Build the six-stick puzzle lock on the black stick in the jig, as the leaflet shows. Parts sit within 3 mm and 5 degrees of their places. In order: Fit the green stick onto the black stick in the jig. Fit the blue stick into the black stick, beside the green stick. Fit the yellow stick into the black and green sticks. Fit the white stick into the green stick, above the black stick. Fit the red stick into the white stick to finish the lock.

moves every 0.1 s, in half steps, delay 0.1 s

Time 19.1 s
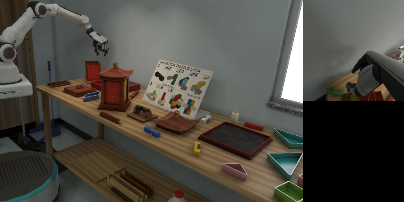C519 R401594812499598518600500502020t522537676i522595677m509561604r486557592l470555583e317513707

R457542553499472494500i499505501
R470572543499478496500
R487594527502488498500
R501596514502496500500
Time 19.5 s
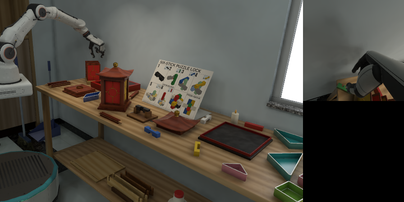C519 R392605824500599515598496521026t522533677i522600678m509561606r486557594l470555585e317519713

R507588503
R508572500
R506552499
R504534499
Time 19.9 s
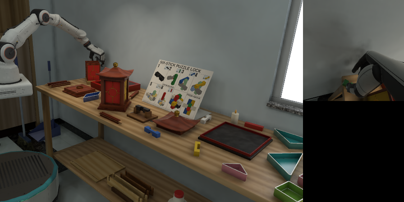C519 R393624825500599515597497522026t522533677i522600678m509561606r486557594l470555585e319526717

R502516498
R502504498
hold
hold
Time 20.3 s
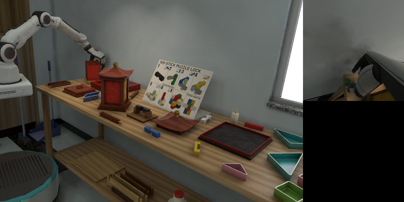C519 R394627826500599516598496522026t522533677i522600678m509561606r486557594l470555585e320527718

R498508498
R496518499
R496530499
R497534496502500500500
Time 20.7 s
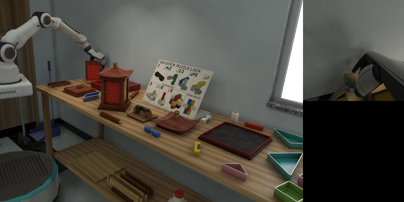C519 R393631826500599516598496522026t522533677i522600678m509561606r486557594l470555585e320529719

R499534496
R500528498
R500522498
R500514498
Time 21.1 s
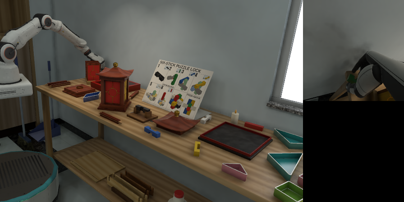C519 R393638826500599516598496522026t522533677i522600678m509561606r486557594l470555585e320531720

hold
R499500496
hold
hold
Rt500503500i500497500
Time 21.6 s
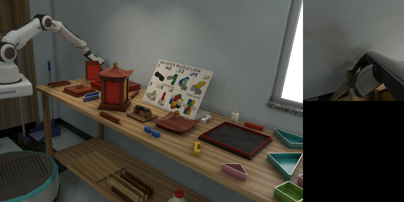C519 R393639826500599516598496522026t522533677i522600678m509561606r486557594l470555585e321532720

Rt500506500i500494500
hold
Rt500504500i500494500
Rt500504500i500494500
Ri500494500
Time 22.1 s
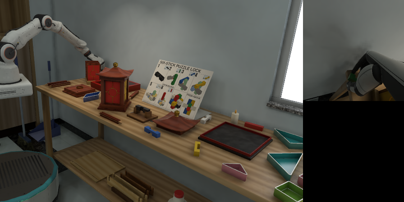C519 R393639826500599516598496522017t522539677i522593678m509561605r486557594l470555585e321532720

Rt499504500i500494500
Rt499504500i500494500
Rt499504500i500493500
Rt500500499i500498499
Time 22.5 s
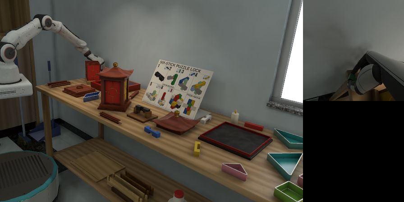C519 R393639826500599516598496522009t521544677i522586679m509561605r486557594l470555585e321532720

R500498498t501504499i501495498m500500499r500500499l500500499
Rt501508498i501492497m500500496r500500496l501501497
Rt501511497i501491497m500499495l501501496
Rm500500495r500500496l501501496
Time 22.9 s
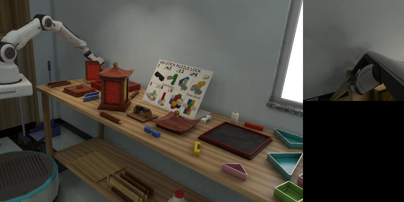C519 R393639826500599516598496522008t521544676i522584678m509562603r486557591l470556582e321532720

Rm500500495r500500496l501501496
Rt501510498m500500496r500501496
Rm500500496r500501496l500501497
Rm500500496r500501496l500501497
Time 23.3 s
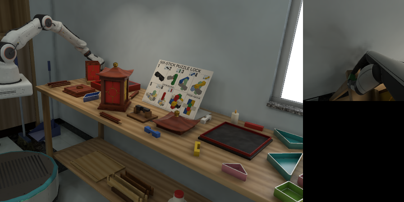C519 R393639826500599516598496522007t521544676i522584678m509562598r486558586l470557578e321532720

hold
Rm500500496r500501496l500501497
hold
R500496498t501508498m500501496r499501497l500501498
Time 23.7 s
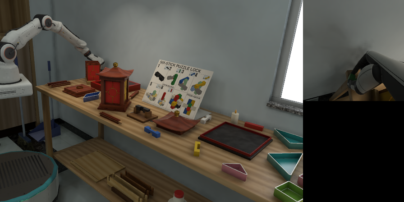C519 R393639826500599516598496522008t521544676i522584678m509562593r486559582l469559574e321532720

R499490496t501507498i501493498r499502498
R499484496t501506499i501494499m500501498
R501476496t501505499i501495499m500501500r500501500
R501472494t500505499m500500502r500500502l501499501
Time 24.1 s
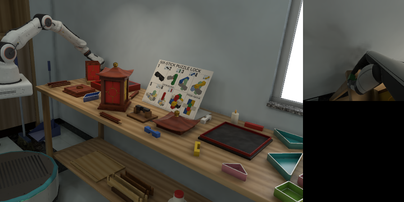C519 R393637826500599517598496522009t522544676i522585678m509563590r485560580l469560573e320530720

R501468494i500495499m500500503l501499502
R499470494t500504499i500496499m500499503r500499503l501499503
R499472494m500499503l501499502
R499478496r500499502l501499502
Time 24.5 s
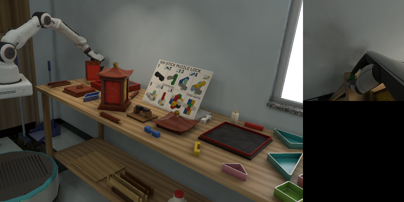C519 R394631825500599517598496522009t521544677i522585679m509563593r486559583l469558575e320527718

R501486496m500500502
Rr500500501
hold
R498498498m500500501r500500501l500500501
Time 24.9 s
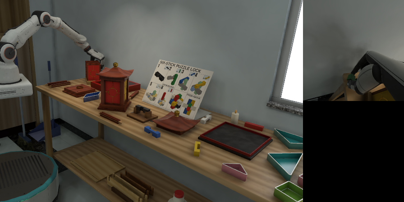C519 R394629824500599517598496522008t521544676i522585679m510562595r486559585l470557577e320526717

hold
hold
Rm499500501
hold
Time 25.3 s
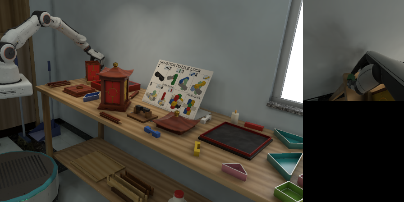C519 R394629825500599517598496522008t521544676i522585679m509562596r486559585l469557577e319526717

hold
R499490494496500499500
R500482490493500497500
R503474485491500498500
R504472481487500498500
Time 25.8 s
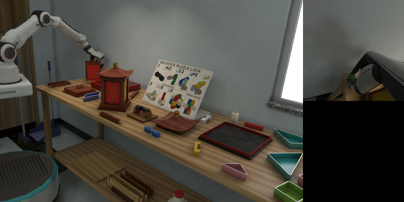C519 R394626823502599512597496522008t521544676i522585679m509562596r486559585l469557577e319525717

R506472477483500497500
R505472473478500494500
R505472473477500494500
R504472477479500496500
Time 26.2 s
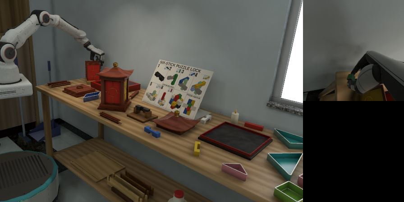C519 R395621817505600498597496522008t521544676i522585679m509562596r486559585l469557577e318525717

R503474483481500496500
R502476489485500497500
hold
R499494496
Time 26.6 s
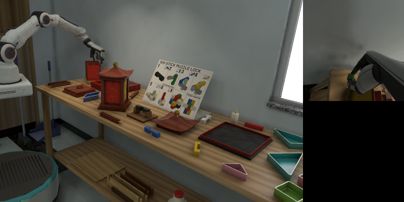C519 R396616814507599488597496523008t522544676i522585679m509562596r486559585l469557577e318527719

R499498496
hold
R500496498t500503499
R499488504i501497499m500500501r500500501l501499501
R496476509t500502499m500500502
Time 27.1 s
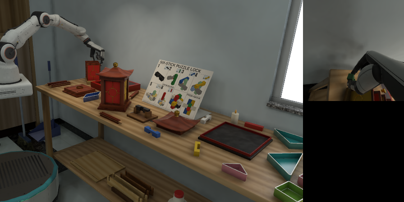C519 R396616814507599487597496523009t521544676i522585679m509562596r486559585l469557577e318528719

R495458507m500500502r500499502l501500502
R496438501502500500500t500502500m500500502
R497414496504500499500i500498499m500500502r500500502l500500501
R497400493504500501500l500499501
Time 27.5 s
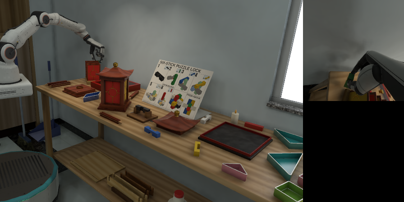C519 R395606816507599488597496523009t521543677i523585678m509562599r486558588l470557579e316524717

R496392491504500501500r500500501
R498388488504500501500m500500501
R496388489505500503500
R495396487505502503500
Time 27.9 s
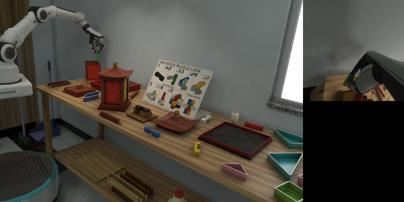C519 R394582815506599492597495523009t521543677i523585678m509562600r486558589l469556580e315517713

R498428478505508507500r500500501l501500501
R500462467507516513500
R502494457508524519500
R501508451510528520500
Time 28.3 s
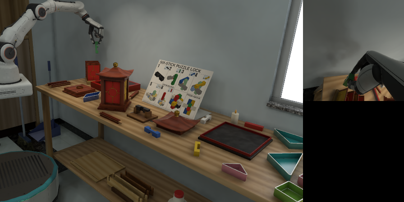C519 R393570810499600497599501514009t521543677i523585678m509562600r486558590l470556581e316514709

R498510449510530522500
R496508450508530523500
R493508452506530521500
R493508454506530521500
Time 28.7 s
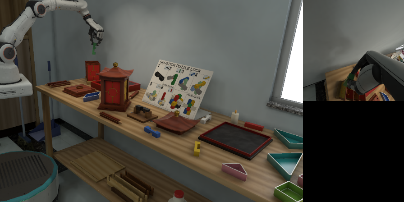C519 R392572800483598507598518492009t521543677i523585678m509562600r486558590l470556581e318509703

R491506455506530521500
R491506453506530521500
R489502455506530519500
R489502455506530519500
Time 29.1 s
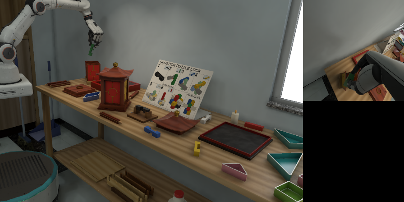C519 R389574792471594519590533472009t521543677i523585678m509562600r486558590l470556581e319506698

R486502458506530521500
R486500458504530522500
R484498460504530522500
R484498460504530520500
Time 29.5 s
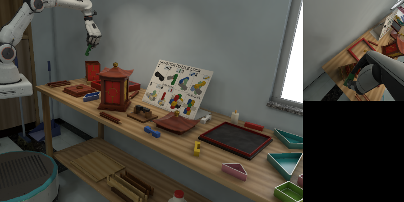C519 R386574784463587531575548454009t521543677i523585678m509562600r486558590l470556581e319502692

R484496460502530520500
R485494462502530522500
R481494463502530522500
R481494463502530520500
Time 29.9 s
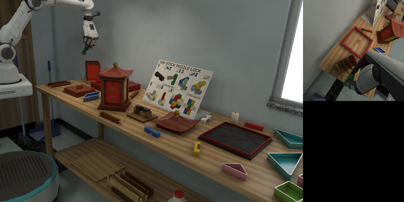C519 R382573777459580544553560440009t521543677i523585678m509562600r486558590l470556581e319499687

R479492465502528520500
R479492467502528522500
R479490467502530522500
R479488467502530522500
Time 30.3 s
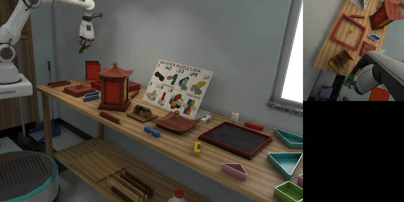C519 R378572770458572555528568432009t521543677i523585678m509562600r486558590l470556581e317496681

R478488470500530522500
R480488469500528522500
R478488472500528522500
R478486472501528524500
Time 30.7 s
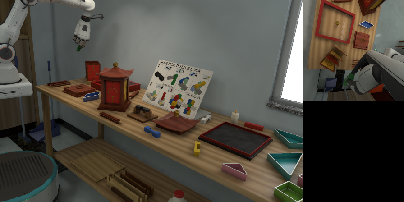C519 R373569765461565566500571430009t521543677i523585678m509562600r486558590l470556581e316493676

R477486474501528524500
R477484474501528524500
R477482474499526525500
R477482474499528525500
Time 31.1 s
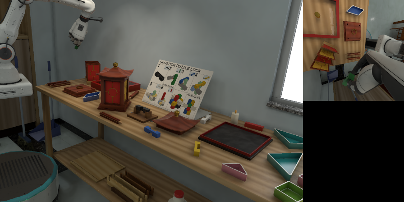C519 R368565760466558574472569434009t521543677i523585678m509562600r486558590l470556581e313491671

R477482478499526525500
R477480478501526524500
R479480478501526526500
R479478478501526526500
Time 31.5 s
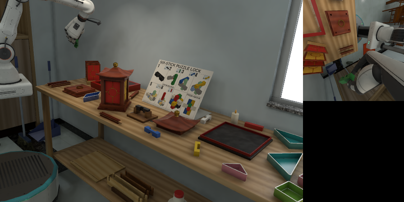C519 R364561756473552581446562442009t521543677i523585678m509562600r486558590l470556581e310489666

R478476480499524527500
R478476480499524527500
R480476481499524529500
R480474481501524528500
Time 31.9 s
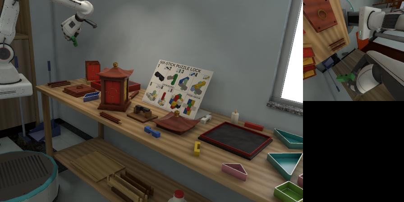C519 R360556752480547586425548455009t521543677i523585678m509562600r486558590l470556581e307487662

R480472481501524528500
R480472481501522528500
R482472483502522530500
R483472485502522530500
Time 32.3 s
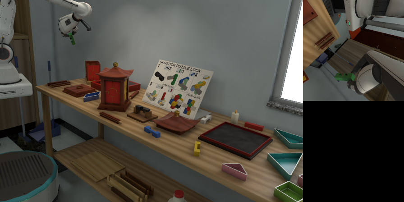C519 R356550748486543589409531471009t521543677i523585678m509562600r486558590l470556581e302486658

R484470483502520530500
R484470483502520530500
R487476486503518526500
R490480490504514522500
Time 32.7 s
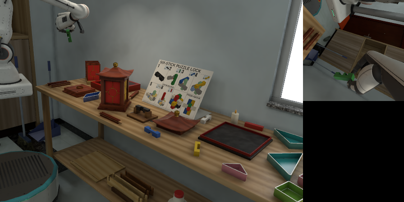C519 R353544745492540591401509488009t521543677i523585678m509562600r486558590l470556581e298485654

R492488491503508516500
R495496493502504510500
R497500496501502504500
hold
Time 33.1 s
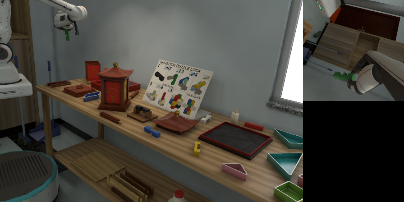C519 R352542744494537593400499494009t521543677i523585678m509562600r486558590l470556581e297484654

hold
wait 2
R500500500
hold
R500500498
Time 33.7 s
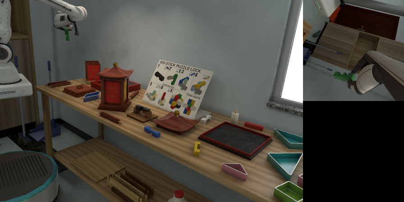C519 R352542744494537593400499494009t521543677i523585678m509562600r486558590l470556581e297484654

hold
hold
Rt501505499i500496500m500500501
Rt501511497i501490497m500500499r499500499l500501499
Rt502519494i502482494m500500496r499501496l500501497
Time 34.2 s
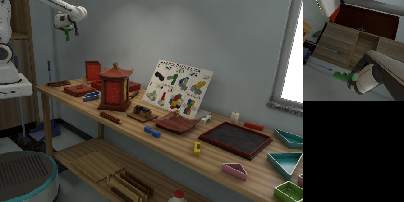C519 R352542744494537593400499494008t522544677i522585679m509562601r486558590l470556581e297484654

Rt502523493i503478492l501501497
Rm500500496r500501496l501501497
Rm500500496r500501496l501501497
Rm500500496r500501496l500501497
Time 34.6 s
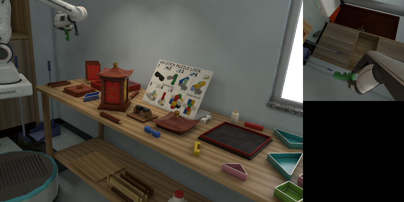C519 R352542744494537593400499494007t521545676i522584678m509562596r486559585l470558577e297484654

Rm500500496r500501496l500501497 B500498500
Rm500501496r500501497l500501497 B501493500
B502488500
Rm500501498r499501498 B502484500
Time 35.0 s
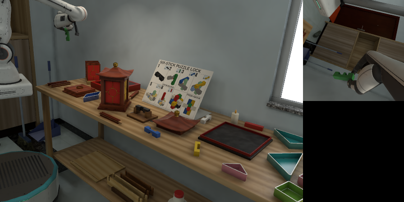C519 R353542743494538592400499494007t521545676i522584678m509563591r486560581l469559573e299484652

B503479500
B504474500
B504470500
B504466500
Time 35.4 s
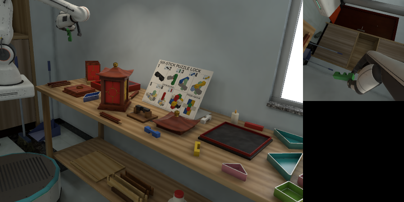C519 R360542735494538592400499494007t521545676i522584678m509564590r485561580l469559572e306484644

B505461500
B506458500
B507454500
B507450500
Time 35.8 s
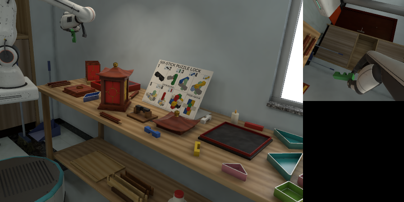C519 R372542722494538592400499494007t521545676i522584678m509564590r485561580l469559572e319484630

B507446500
B508443500
B508441500
B509438500
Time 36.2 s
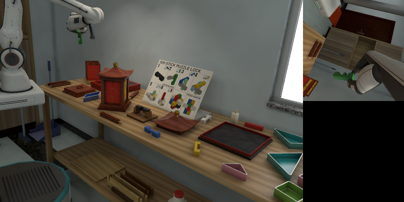C519 R388542705494538592400499494007t521545676i522584678m509564590r485561580l469559572e336484612

B509435499
B509434499
B509431500
B510430500
